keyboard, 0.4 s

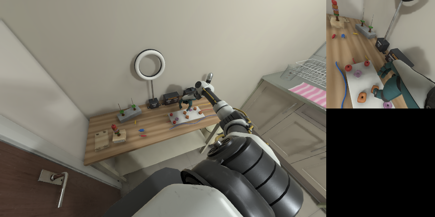R 163 628 574, -13 97 -22, -84 1 54, 38, tips 15 20 124, 24 74 125, 6 73 125, -10 40 66, -22 39 60. Base. Head -36 47. Camera 697, 0 74 67, 100 0 0

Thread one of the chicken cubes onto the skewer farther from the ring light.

> d7 f2
